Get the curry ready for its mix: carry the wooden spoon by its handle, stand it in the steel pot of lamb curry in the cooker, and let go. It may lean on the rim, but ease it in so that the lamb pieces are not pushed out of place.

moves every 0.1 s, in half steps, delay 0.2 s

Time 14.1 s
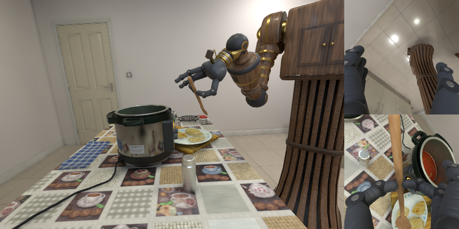C514 R518516395428568486441451564004t500485628i523578645m500507630r477578645e605534449 L680484310500600500428500569126t500576645i523426647m500426647r477426647e746386348

R455446537484528518500
R453448535484528518500
R455452537484528518500
R455452537486528520500
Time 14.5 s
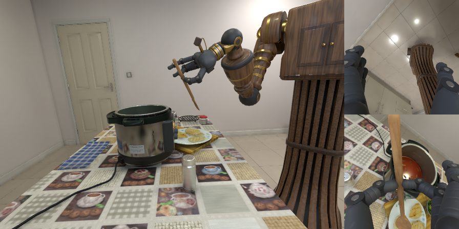C514 R506502404416554495466454582004t500485628i523578645m500507630r477578645e595531453 L680484310500600500428500569126t500576645i523426647m500426647r477426647e746386348

R455454537486526520500
R455458537483526520500
R453460538483528520500
R455462537484528518500
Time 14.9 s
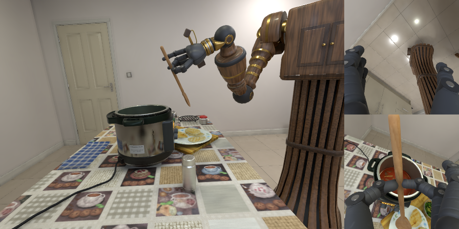C514 R497493412410543506487460591004t500485628i523578645m500507630r477578645e589529454 L680484310500600500428500569126t500576645i523426647m500426647r477426647e746386348

R455464534484528518500
R455468534486528520500
R456470535486526520500
R456474535483526520500
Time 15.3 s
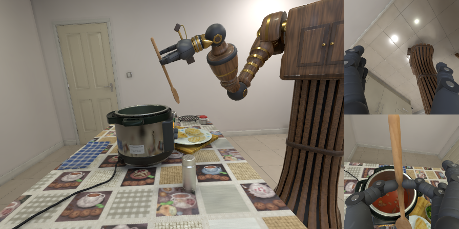C514 R486485420408532521512472595004t500485628i523578645m500507630r477578645e582525456 L680484310500600500428500569126t500576645i523426647m500426647r477426647e746386348

R456476535483526520500
R457480534484528518500
R456482532484528518500
R453486532484526518500
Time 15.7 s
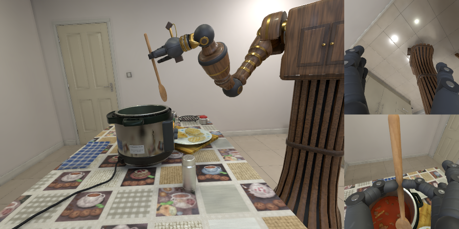C514 R476480428409522536534488593004t500485628i523578645m500507630r477578645e576520456 L680484310500600500428500569126t500576645i523426647m500426647r477426647e746386348

R449490539484524518500
R442496546487522515500
R442504546490516510500
R450512541494508506500
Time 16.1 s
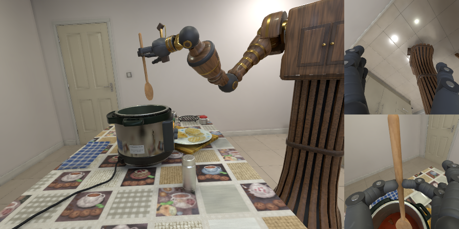C514 R464477438417515553554506584004t500485628i523578645m500507630r477578645e568512456 L680484310500600500428500569126t500576645i523426647m500426647r477426647e746386348

R465516530
R479512518
R490506510
hold
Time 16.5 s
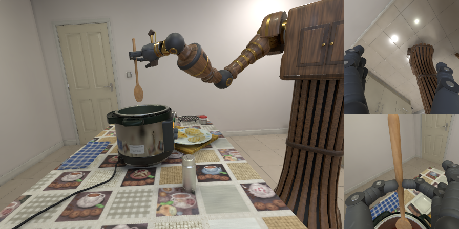C514 R455480444418514556557509581004t500485628i523578645m500507630r477578645e564509459 L680484310500600500428500569126t500576645i523426647m500426647r477426647e746386348

hold
hold
R501512501
R500530503500498500500
R500554508500492497500
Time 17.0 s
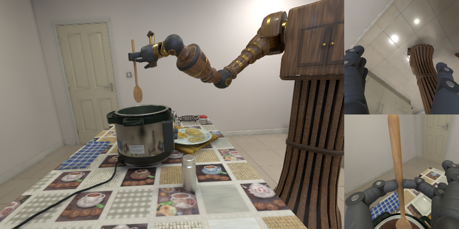C514 R455480445418514556557509582004t500485628i523578645m500507630r477578645e564509460 L680484310500600500428500569126t500576645i523426647m500426647r477426647e746386348

R499574516500488497500
R498582518499488499500
R499580516499490499500
R500568508499494499500
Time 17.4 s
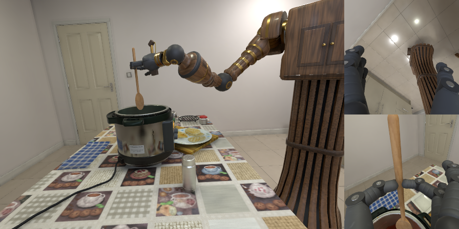C514 R454494447415515551552508585004t500485628i523578645m500507630r477578645e568516469 L680484310500600500428500569126t500576645i523426647m500426647r477426647e746386348

R501556504
R500540500
R500530500
R501522501
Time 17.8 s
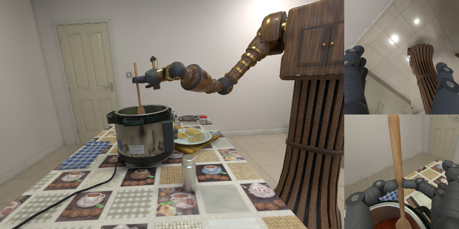C514 R454507449413516547549509587004t500485628i523578645m500507630r477578645e571519472 L680484310500600500428500569126t500576645i523426647m500426647r477426647e746386348

R501520501t500513492m500480486
R500520500
R501520499
R501520499
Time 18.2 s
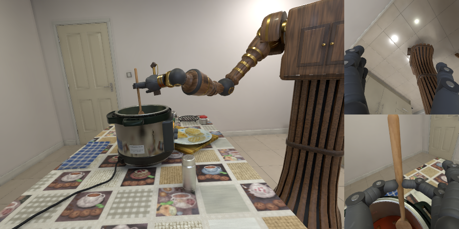C514 R454513449413516547549509587004t500485628i523578645m500507630r477578645e572520472 L680484310500600500428500569126t500576645i523426647m500426647r477426647e746386348

R501520501
R501522501
R500520500
R500516500
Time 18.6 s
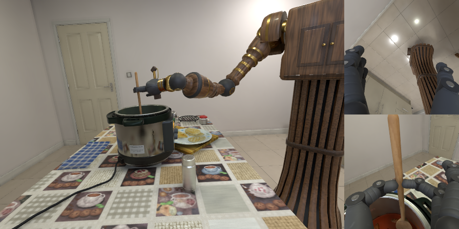C514 R454518449413516547549509587004t500485628i523578645m500507630r477578645e573521472 L680484310500600500428500569126t500576645i523426647m500426647r477426647e746386348

R500512500
R501508501
hold
hold
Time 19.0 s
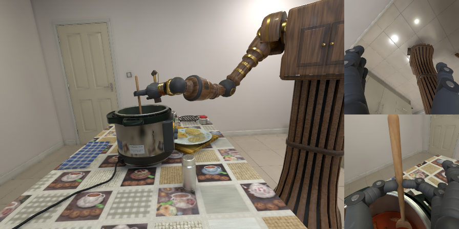C514 R454522449413516547549509587004t500485628i523578645m500507630r477578645e574522471 L680484310500600500428500569126t500576645i523426647m500426647r477426647e746386348

hold
Rt500507496m500489494
Rt500501500m500499500
Rt500498500m500501500
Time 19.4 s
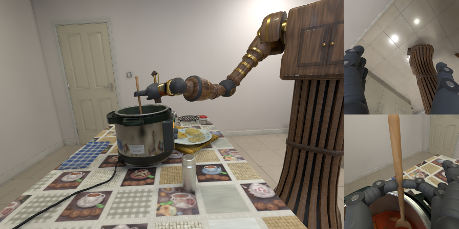C514 R454522449413516547549509587004t500485628i523578645m500507630r477578645e574522471 L680484310500600500428500569126t500576645i523426647m500426647r477426647e746386348

Rt500497500m500502500
Rt500496500m500503499
Rt500492500i500507497m500510499r500507497
Rt500485500i500515492m500518499r500515492
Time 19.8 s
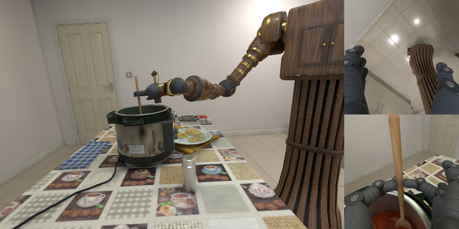C514 R454522449413516547549509587008t500484628i523578645m500509631r477578645e574522471 L680484310500600500428500569126t500576645i523426647m500426647r477426647e746386348

Rt500482505i500516490m500524505r500516490
Rt500480514i500513491m500523515r500513491
Rt500472516i500511491m500524515r500511491
Rt500471512i500507494m500527510r500507494
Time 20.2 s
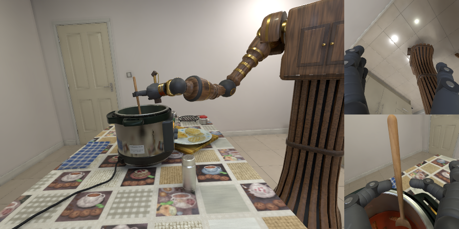C514 R454522449413516547549509587035t500472629i523590639m500524631r477590639e574522471 L680484310500600500428500569126t500576645i523426647m500426647r477426647e746386348

Rt500468506i500505496m500530504r500505496
Rt500479503i500502499m500523502r500502499
Rt500487501m500517500
Rt500493499i500502499r500502499
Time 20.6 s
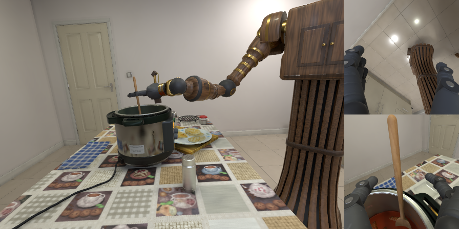C514 R454522449413516547549509587099t500441645i523600631m500557647r477600631e574522471 L680484310500600500428500569126t500576645i523426647m500426647r477426647e746386348

Rt500496499
hold
hold
hold
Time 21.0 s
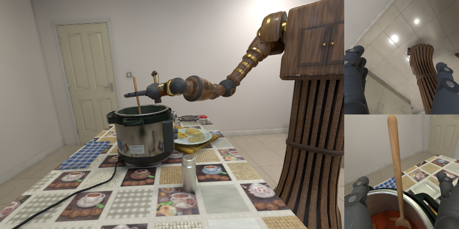C514 R454522449413516547549509587126t500426646i523603629m500574647r477603629e574522471 L680484310500600500428500569126t500576645i523426647m500426647r477426647e746386348

R501498499
hold
R503498500
R503500500
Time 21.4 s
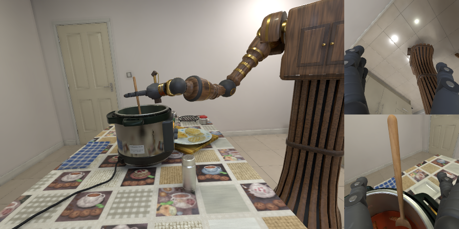C514 R454522449413516547549509587126t500424645i523603629m500574647r477603629e574522471 L680484310500600500428500569126t500576645i523426647m500426647r477426647e746386348

R503500500
R504498499
R509498494
R517494492
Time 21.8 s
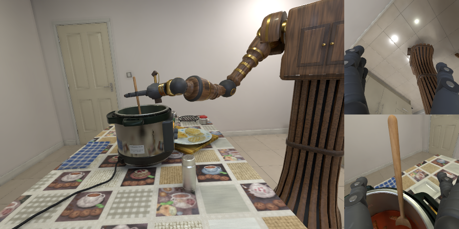C514 R455522449413516547549509587126t500424645i523603629m500574647r477603629e574522471 L680484310500600500428500569126t500576645i523426647m500426647r477426647e746386348

R527490487
R537482480
R544472476
R551460472
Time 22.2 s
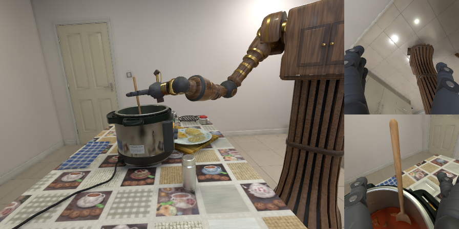C514 R458521447413516547549509587126t500424645i523603629m500574647r477603629e576524471 L680484310500600500428500569126t500576645i523426647m500426647r477426647e746386348

R557452469
R554448472
R545452475
R533462482
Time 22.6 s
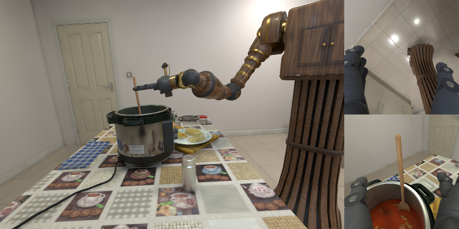C514 R469513440413516547549509587126t500424645i523603629m500574647r477603629e581527469 L680484310500600500428500569126t500576645i523426647m500426647r477426647e746386348

R520474489
R510486496
hold
hold
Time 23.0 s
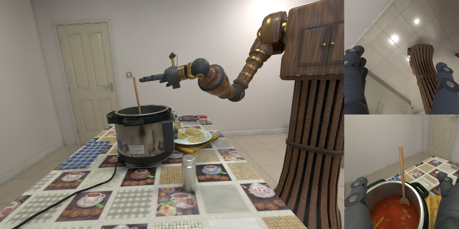C514 R477504436413516547549509587126t500424645i523603629m500574647r477603629e584528465 L680484310500600500428500569126t500576645i523426647m500426647r477426647e746386348

hold
hold
hold
hold
